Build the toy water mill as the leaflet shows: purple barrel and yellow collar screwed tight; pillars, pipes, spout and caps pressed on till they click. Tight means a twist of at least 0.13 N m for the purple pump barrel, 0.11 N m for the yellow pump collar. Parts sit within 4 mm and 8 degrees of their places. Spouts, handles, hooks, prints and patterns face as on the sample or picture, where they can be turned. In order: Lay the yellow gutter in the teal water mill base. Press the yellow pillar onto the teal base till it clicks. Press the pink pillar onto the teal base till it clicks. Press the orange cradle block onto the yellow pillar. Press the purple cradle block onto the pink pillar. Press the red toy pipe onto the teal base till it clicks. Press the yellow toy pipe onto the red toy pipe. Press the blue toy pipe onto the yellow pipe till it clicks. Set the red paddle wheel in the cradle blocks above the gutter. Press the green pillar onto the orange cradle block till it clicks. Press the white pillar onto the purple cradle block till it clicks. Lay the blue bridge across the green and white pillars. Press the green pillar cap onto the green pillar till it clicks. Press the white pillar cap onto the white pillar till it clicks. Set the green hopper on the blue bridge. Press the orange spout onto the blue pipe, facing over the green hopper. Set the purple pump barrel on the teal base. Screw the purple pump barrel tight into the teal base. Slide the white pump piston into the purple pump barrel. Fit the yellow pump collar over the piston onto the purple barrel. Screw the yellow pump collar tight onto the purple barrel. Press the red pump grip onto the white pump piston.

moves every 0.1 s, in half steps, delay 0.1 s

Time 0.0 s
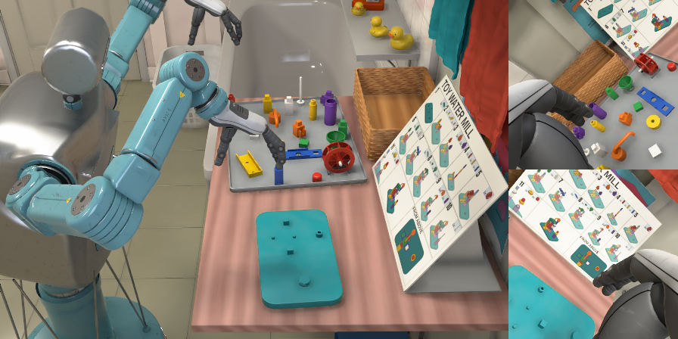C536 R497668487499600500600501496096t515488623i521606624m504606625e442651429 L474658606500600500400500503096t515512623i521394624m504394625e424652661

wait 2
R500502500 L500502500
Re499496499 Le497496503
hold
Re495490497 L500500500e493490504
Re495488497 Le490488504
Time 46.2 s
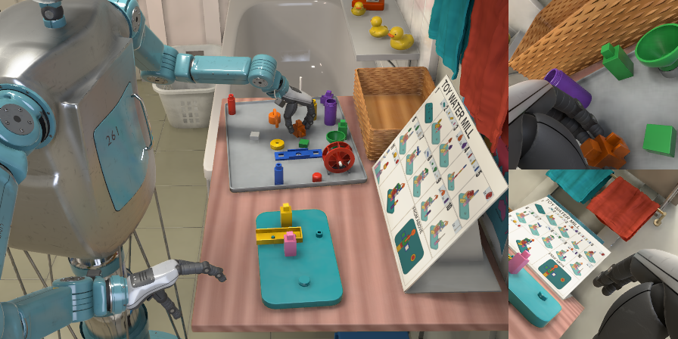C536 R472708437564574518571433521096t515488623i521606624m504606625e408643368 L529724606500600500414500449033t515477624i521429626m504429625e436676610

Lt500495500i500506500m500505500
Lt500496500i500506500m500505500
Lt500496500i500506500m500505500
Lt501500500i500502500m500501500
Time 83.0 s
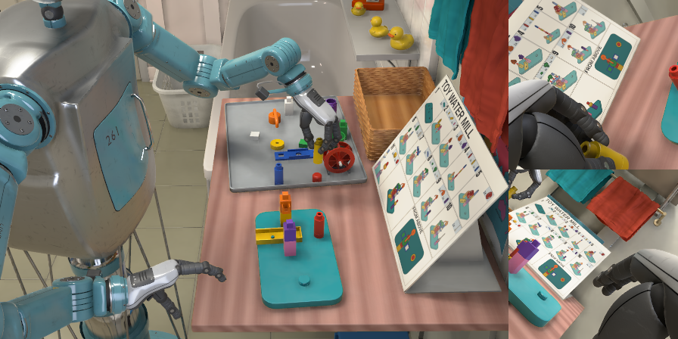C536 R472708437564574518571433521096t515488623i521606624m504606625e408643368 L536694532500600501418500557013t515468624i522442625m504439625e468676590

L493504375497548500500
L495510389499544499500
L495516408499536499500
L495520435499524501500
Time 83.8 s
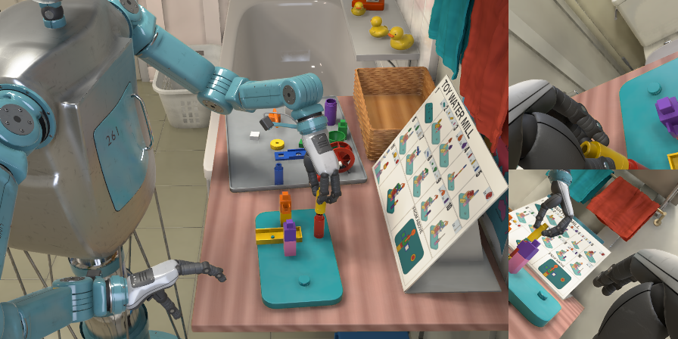C536 R472708437564574519571433521096t515488623i521606624m504606625e408643368 L533699496500600500453500589013t515468624i522442625m504439625e479674568

hold
hold
Lt503476491m500511495
L499502501500500497500
L496506501497500494500
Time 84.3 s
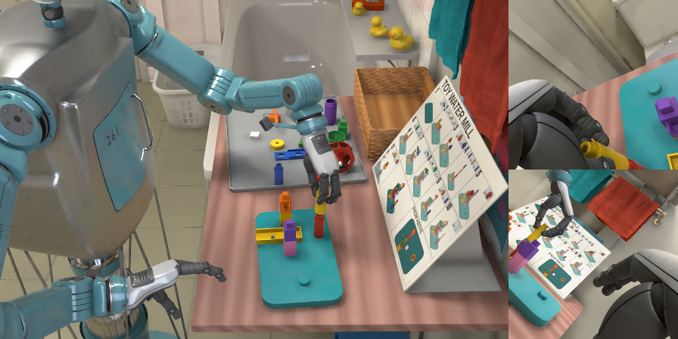C536 R472708437564574519571433521096t515488623i521606624m504606625e408643368 L533699496500600500453500588013t515468624i522442625m504439625e479674568

L494508500496500496500
L497506500497500497500
L500508500
hold
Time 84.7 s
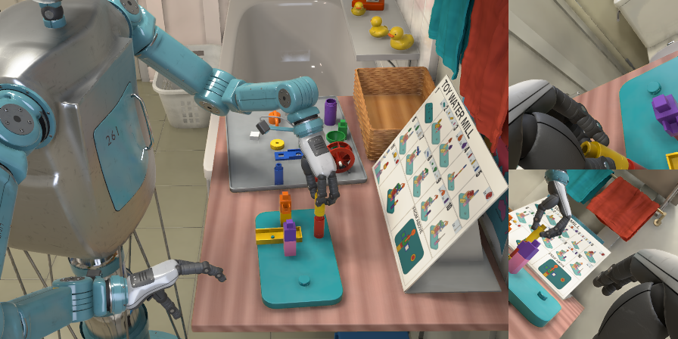C536 R472708437564574519571433521096t515488623i521606624m504606625e408643368 L533701496503600498453503588013t516468624i522442625m504439625e477676570

L500504500
L500502500
hold
hold
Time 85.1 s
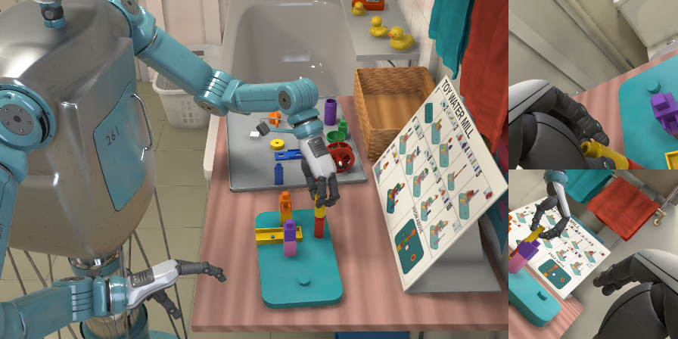C536 R472708437564574518571433521096t515488623i521606624m504606625e408643368 L533701496503600498453503588013t516468624i522442625m504439625e477676570

L500506500
L500512500
L500520500501500501500
L500524500
L499528501503500503500
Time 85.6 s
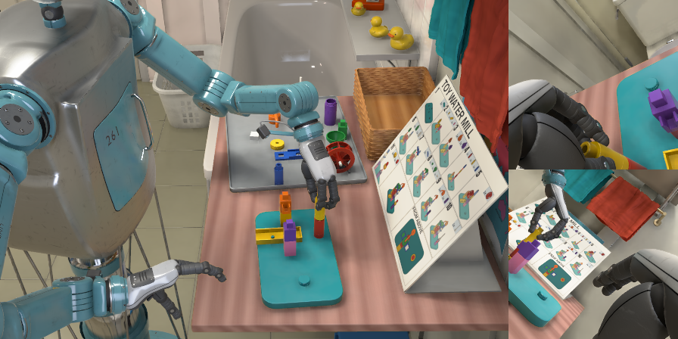C536 R472708437564574518571433521096t515488623i521606624m504606625e408643368 L533703496503600498453503588012t516468624i522442625m504439625e476676569

L500534503
L501534504505500503500
L500528506m501507498
L500510506501500501500
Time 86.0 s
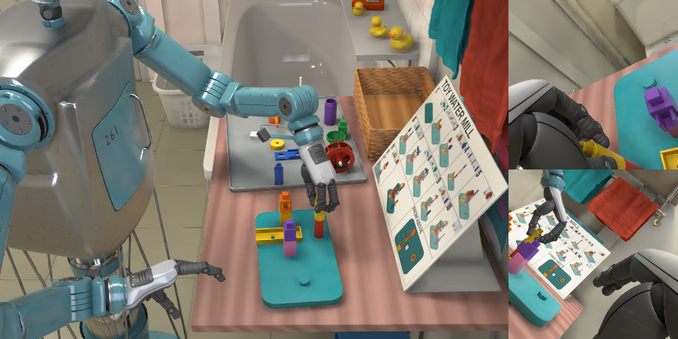C536 R472708437564574518571433521096t515488623i521606624m504606625e408643368 L533705496502600499454502589011t517468624i522445624m504440624e476677569

L501496504497500500500
L501494504
hold
hold
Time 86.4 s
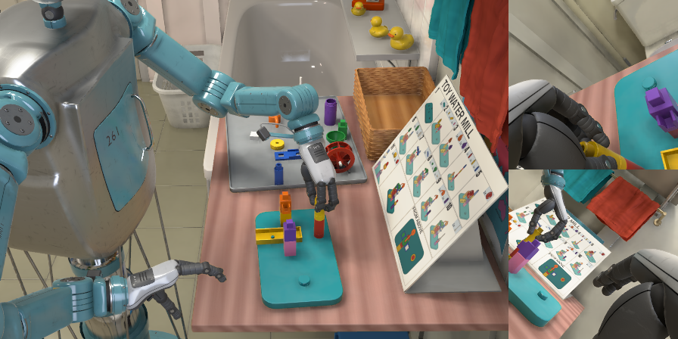C536 R472708437564574519571433521096t515488623i521606624m504606625e408644368 L533704496503600498454503589011t517468624i522444625m504439625e476677569

L503502503m500509496
L503506503
hold
L503504503503498500500
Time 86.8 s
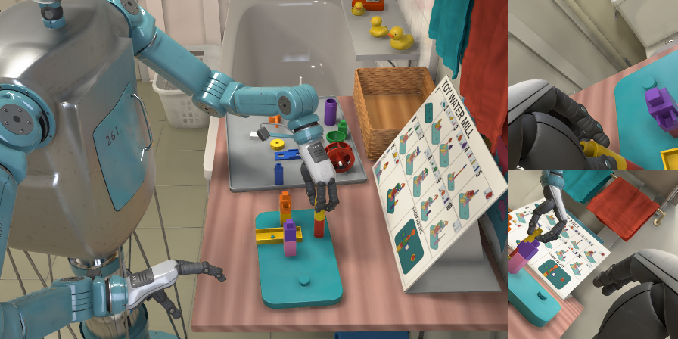C536 R472708437564574518571433521096t515488623i521606624m504606625e408643368 L533704496503600498454503589011t517468624i522444625m504439625e476677570

hold
hold
L503504503501500501500t500482494i498511496m501506498
Lt500494498i499504498m500502499
